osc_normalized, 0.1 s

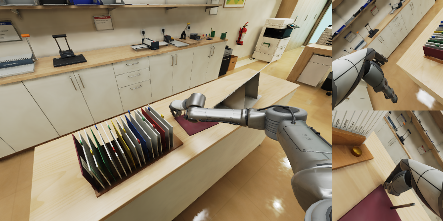R 784 -239 15, 29 -8 -95, 74 65 17, 0, tips 19 50 131, 18 57 136, 7 49 68, -11 47 60. L 429 500 378, 0 0 -100, -100 -1 0, 104, tips 9 10 133, 25 -112 135, 6 -113 135, -11 -113 131. Base. Head -14 38. Camera 138 -19 586, 76 -19 -62, -24 -97 0

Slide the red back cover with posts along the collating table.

[0.019, 0.005, 0.019, 0.000, 0.000, 0.000, 1.00, -0.012, -0.047, 0.032, -0.012, 0.047, 0.045, 0.000, 0.001, -0.007, 0.000, 0.000, 0.000, 0.000, 0.000, 0.000, 0.000, 0.000, 0.000, -1.00, 0.000, 0.000, 0.000, 0.000, 0.000, 0.000, 0.000, 0.000, 0.000, 0.000, 0.000, 0.000, 0.000, 0.000, 0.000, 0.000, 0.000]
